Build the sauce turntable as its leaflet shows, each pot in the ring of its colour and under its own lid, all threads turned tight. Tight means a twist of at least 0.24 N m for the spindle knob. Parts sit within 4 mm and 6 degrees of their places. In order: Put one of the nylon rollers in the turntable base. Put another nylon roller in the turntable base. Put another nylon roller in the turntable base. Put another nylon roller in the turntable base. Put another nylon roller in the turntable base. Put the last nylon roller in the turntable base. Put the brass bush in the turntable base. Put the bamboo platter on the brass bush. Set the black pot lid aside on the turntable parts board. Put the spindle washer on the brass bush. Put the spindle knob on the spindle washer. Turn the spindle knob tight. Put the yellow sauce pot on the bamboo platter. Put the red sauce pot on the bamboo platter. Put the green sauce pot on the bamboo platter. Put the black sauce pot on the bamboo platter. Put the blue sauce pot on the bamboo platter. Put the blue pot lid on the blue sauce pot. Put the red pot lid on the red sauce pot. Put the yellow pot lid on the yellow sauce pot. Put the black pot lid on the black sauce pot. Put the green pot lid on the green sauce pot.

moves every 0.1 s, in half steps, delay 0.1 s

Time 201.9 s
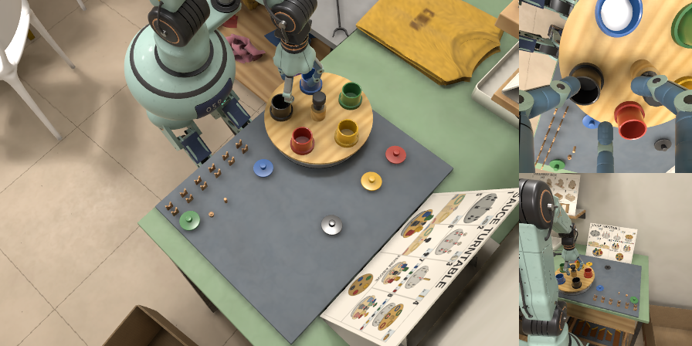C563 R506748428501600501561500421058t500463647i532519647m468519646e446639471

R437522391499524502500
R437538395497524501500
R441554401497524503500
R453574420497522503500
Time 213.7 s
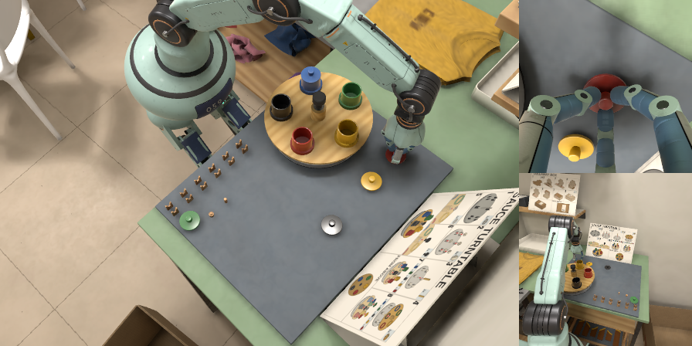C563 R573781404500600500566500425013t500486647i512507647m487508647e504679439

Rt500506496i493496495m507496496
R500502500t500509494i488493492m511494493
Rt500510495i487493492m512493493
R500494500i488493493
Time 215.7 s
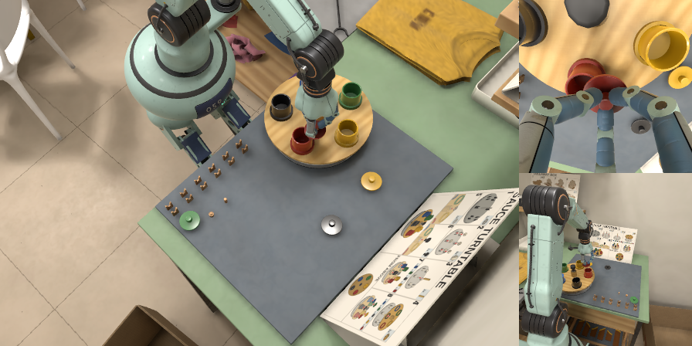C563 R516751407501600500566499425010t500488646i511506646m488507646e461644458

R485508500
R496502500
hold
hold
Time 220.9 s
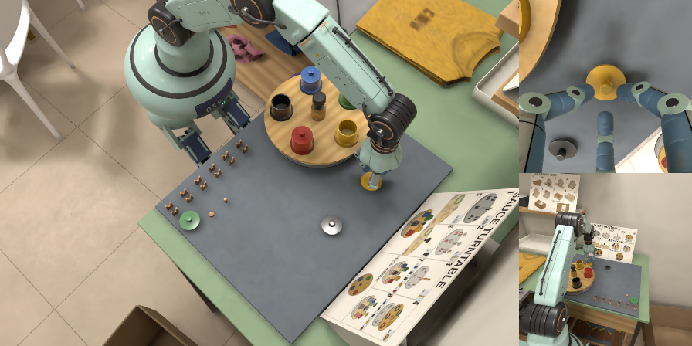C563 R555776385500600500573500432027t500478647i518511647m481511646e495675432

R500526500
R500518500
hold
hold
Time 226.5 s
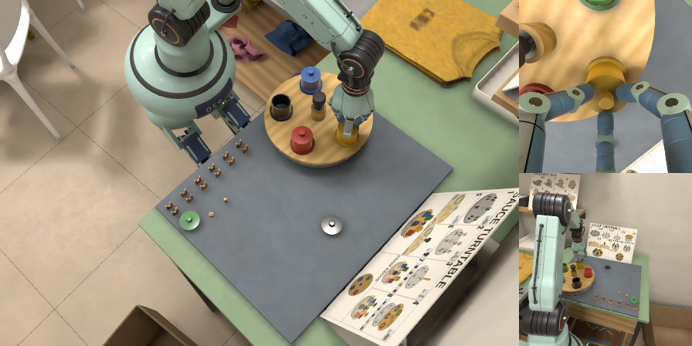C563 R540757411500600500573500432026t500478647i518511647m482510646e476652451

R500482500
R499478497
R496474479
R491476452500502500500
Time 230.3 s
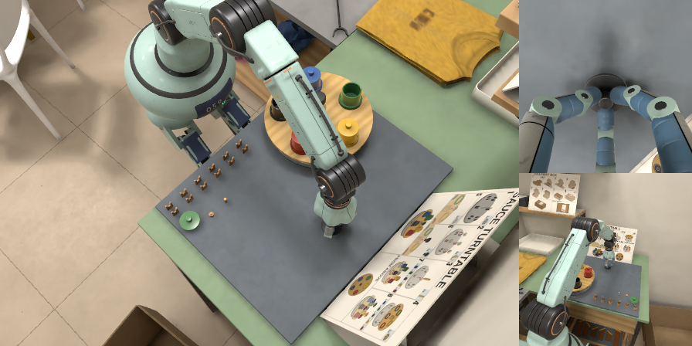C563 R528781357500600500566500425013t500486647i512507648m487508647e484678419

Rt500511495i487492492m513493493
R500498500t500510495i488493493m512493493
R500488500
R500476500
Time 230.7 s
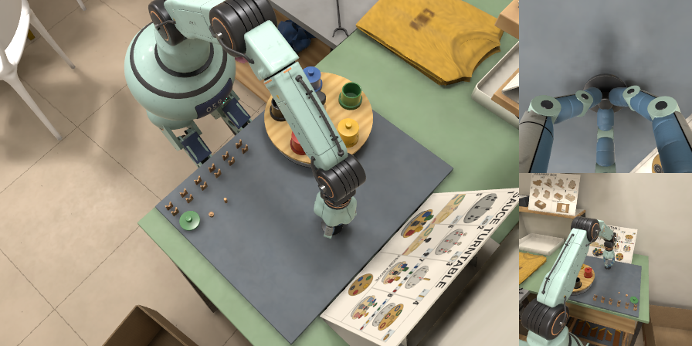C563 R528781357500600500566500425010t500487646i511507646m488507646e484677419

R499460502
R497446507
R491426525
R485410544
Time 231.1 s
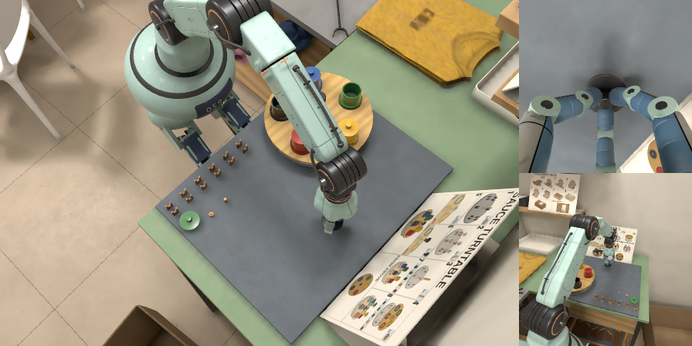C563 R528771358500600500566500425010t500487646i511507646m488507646e481671424

R475414566
R468426582
R465444594
R462456601
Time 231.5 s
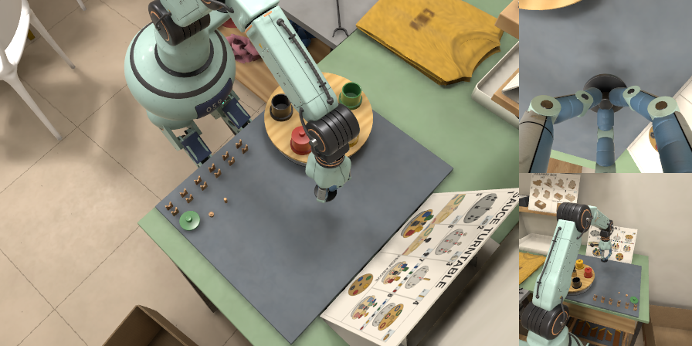C563 R522753374501600500566499425010t500487646i511507646m488507646e472655439

R459468607
R460476609
R460482609
R458488608
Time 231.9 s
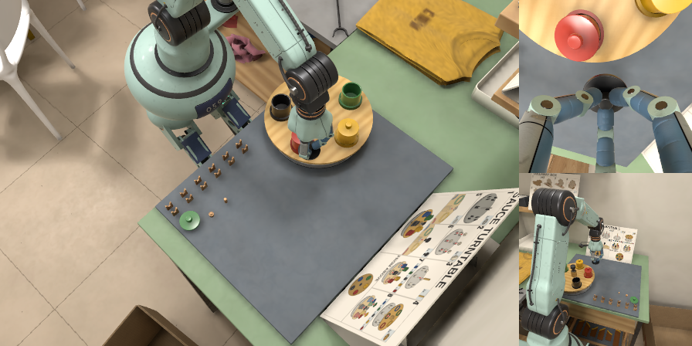C563 R513747397501600499566499425010t500487646i511507646m488507646e460644457

R458494608
R458498608
R462508599
R467518588
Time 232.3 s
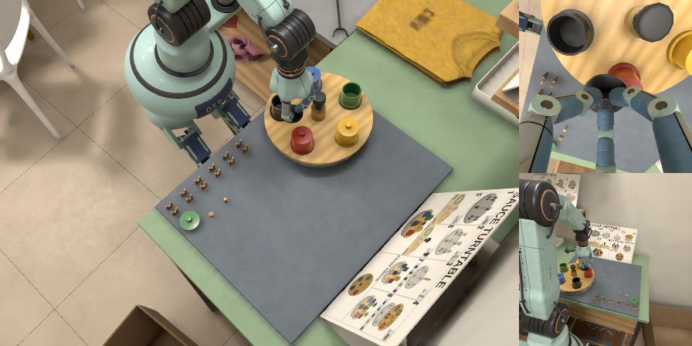C563 R504746421501600499566499425010t500487646i511507646m488507646e446639471

R478528558
R488534532
R497524512
hold
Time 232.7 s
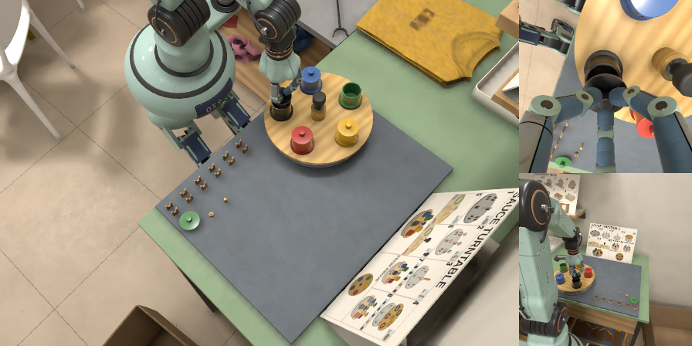C563 R500752432500600500566500425010t500487646i511507646m488507646e443639473

hold
R500500500
hold
hold
R500506500
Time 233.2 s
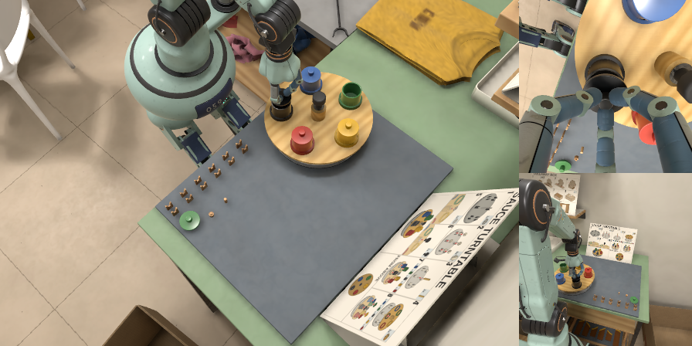C563 R500753432500600500566500425010t500487646i511507646m488507646e443639473

R500512500
R500514500
R498516499
R498516499
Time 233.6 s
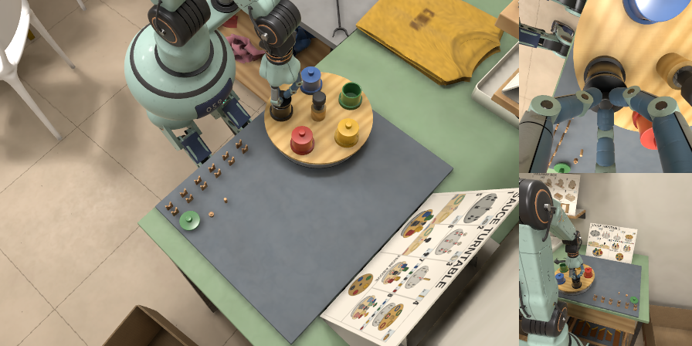C563 R500756432500600500566500425010t500487646i511507646m488507646e445639471

R500512500
R500506500
R500502500
hold
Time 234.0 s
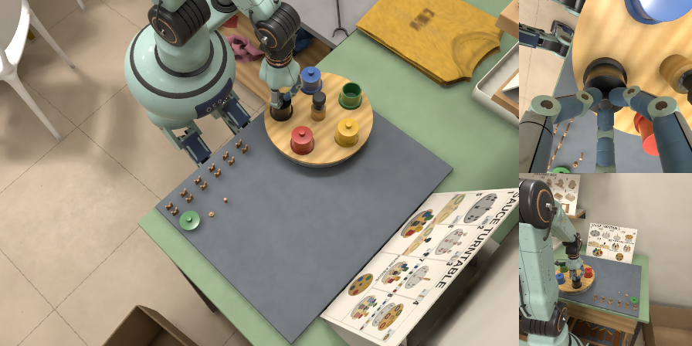C563 R500757432500600500566500425011t500487646i511507646m488507646e446639471

hold
Rt500504498i494496497m506497497
Rt500501500i499500500m501500500
Rt500498500i502501500m498501500
Rt500496500i504502500m496502500
Rt500493500i507504500m494503500
Rt500493500m494503500
Rt500496500i504502500m497502500
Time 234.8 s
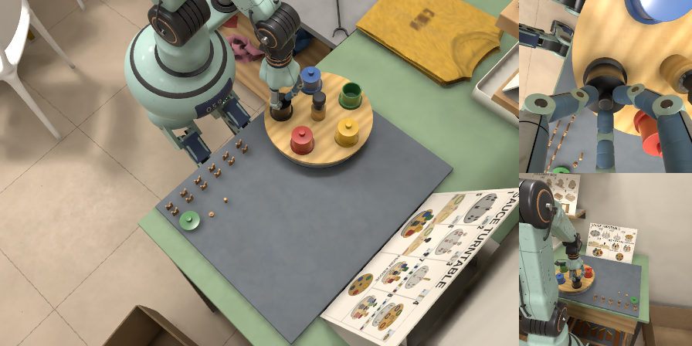C563 R500757432500600500566500425024t500480646i517510647m482510646e446639471

hold
R500498500
R500492500
R500486500
R500480500
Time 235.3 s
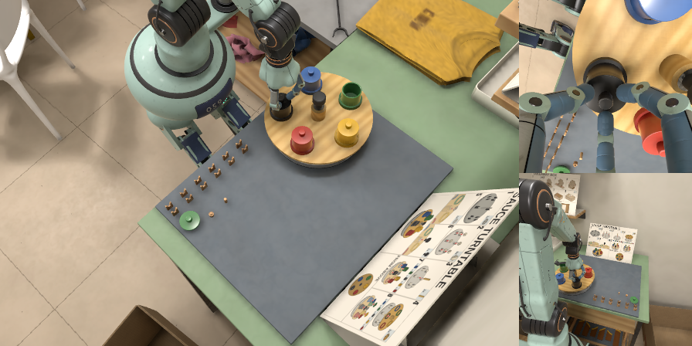C563 R500756432501600500566500425027t500479646i518511646m481511646e445639471

R493476490
R482474477499502502500
R461480454499506502500
R441492430500512500500
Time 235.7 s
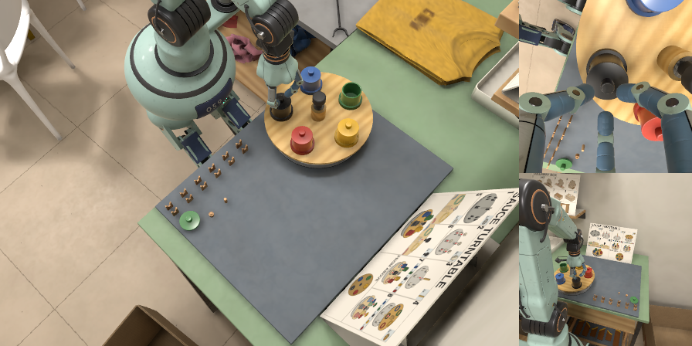C563 R497751428500600500565500424027t500479646i518511646m481511646e443639474

R428498415500514500500
R421500408499516502500
R421502408499516502500
R423502409499514502500
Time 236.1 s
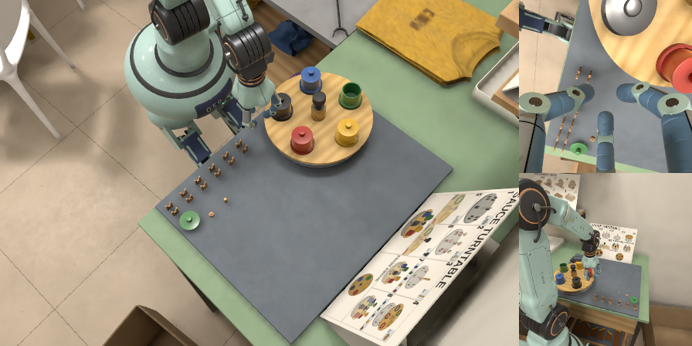C563 R481750410501600501556500417027t500479646i518511646m481511646e448639472

R420504405497516503500
R421508406497516503500
R423512409499516502500
R423518409499516502500
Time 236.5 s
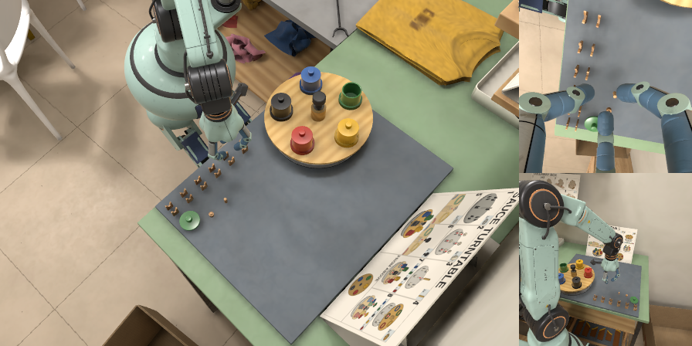C563 R464751389501600501546500411027t500479646i518511646m481511646e452642458

R424528411497516503500
R427538413497514503500
R434552422499514502500
R447566437499514502500
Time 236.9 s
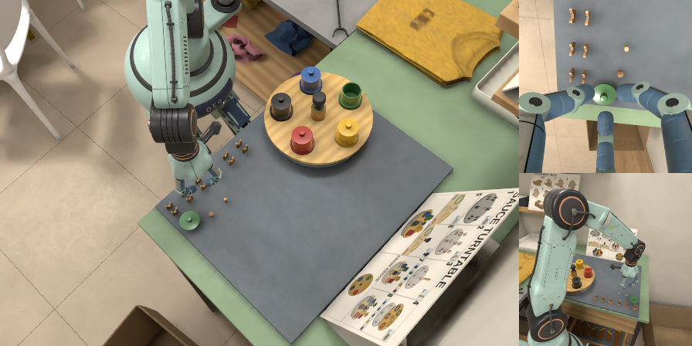C563 R448758370501600501536500407027t500479646i518511646m481511646e450649439

R464566458497510501500
R481558478497506501500
R492540492
R499520497
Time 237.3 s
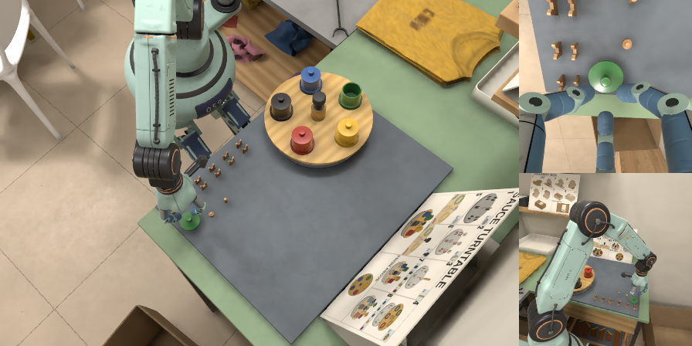C563 R441771363500600501529501404027t500479646i518511646m481511646e448654429

hold
hold
R500500500
hold
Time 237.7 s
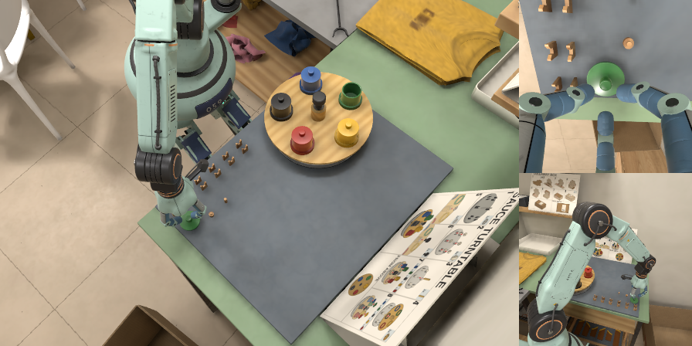C563 R441772362500600500529500404027t500479646i518511646m481511646e448655428

hold
R500514500
R500528500
R500534500
R500534500
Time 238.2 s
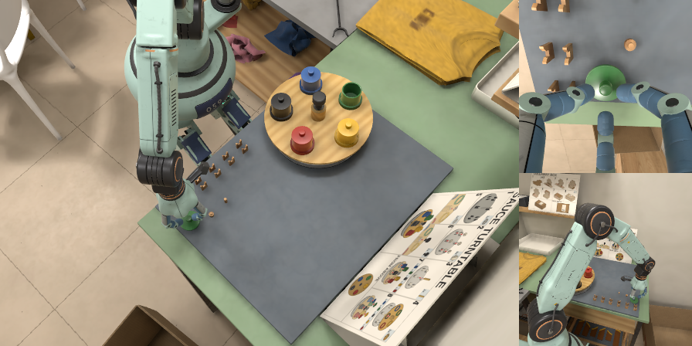C563 R441777362500600500529500404027t500479646i518511646m481511646e448656426

R500526500
R501518503
hold
R500502500
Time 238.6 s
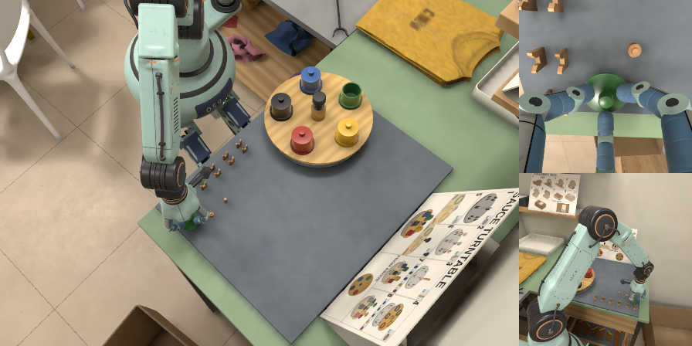C563 R441781362500600500529500404027t500479646i518511646m481511646e448658423

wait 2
Rt500505500i496498500m503498500
hold
Ri496497500m503498500
Rt500505500i496497500m503498500
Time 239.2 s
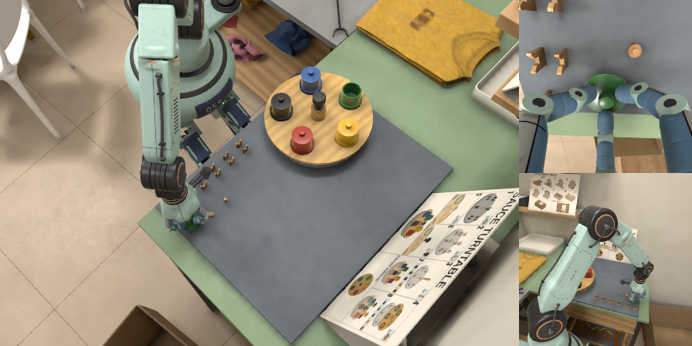C563 R441781362500600500529500404020t500483646i516509647m484510646e448658423

Ri496497500m503498500
Rt500505500i496498500m503498500
Rt500499500i499500500m504498501
Rm504498500
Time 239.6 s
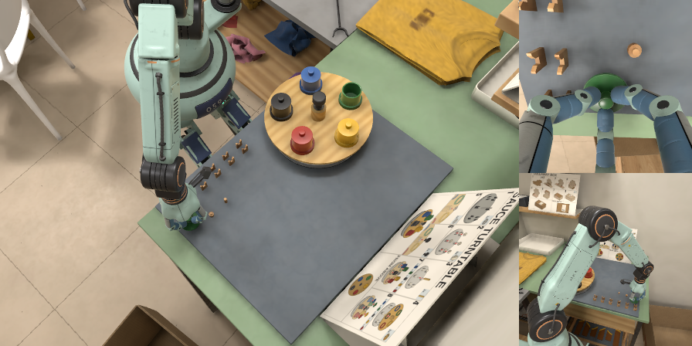C563 R441781362500600500529500404013t500486647i513508647m487508646e448658423

Ri500500499m502499500
Rt500506498i494496497m504498497
Rt500508497i491495496m506496496
Rm505497497
R500498500m507496496
R500488500t500507497i490494495m508496495
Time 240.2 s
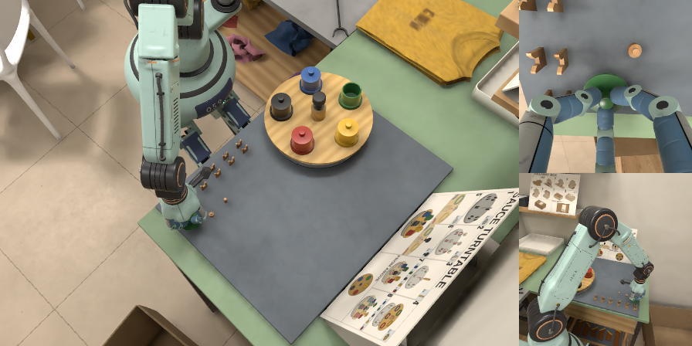C563 R441781362500600500529500404011t500487646i512507647m488507646e448658423

R500476500
R504458502m508496496
R510440507500498500500
R527420519
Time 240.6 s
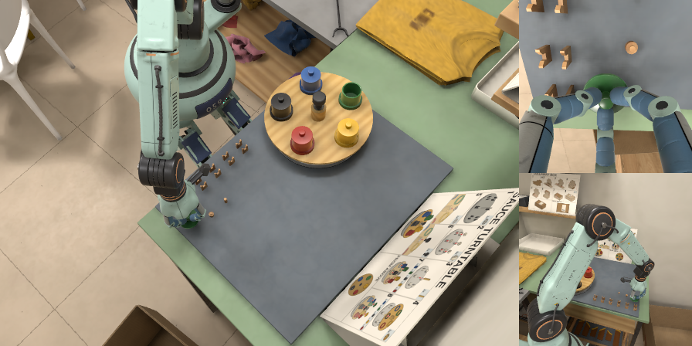C563 R441774363500600500530500404011t500487646i512507647m488506646e449654429

R546406534500496500500
R566414549502496501500
R581428558502494501500t500509496i488493493m510495495
R592442565t500510496i487492493m511495494
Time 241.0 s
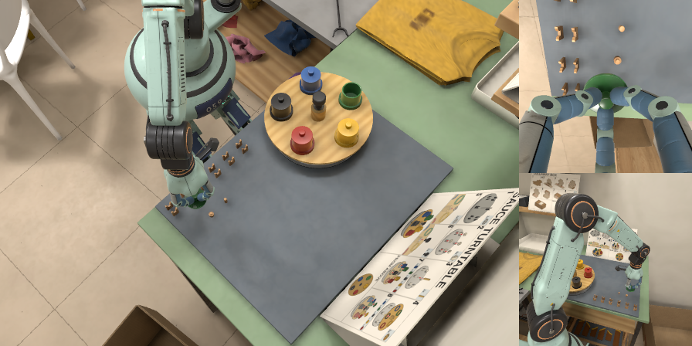C563 R453756371500600500532500405011t500487646i512507647m488507646e452646447

R594456570501496498500t500510495i487492492
R599464573501494498500
R599472573m512494494
R601478573503496499500
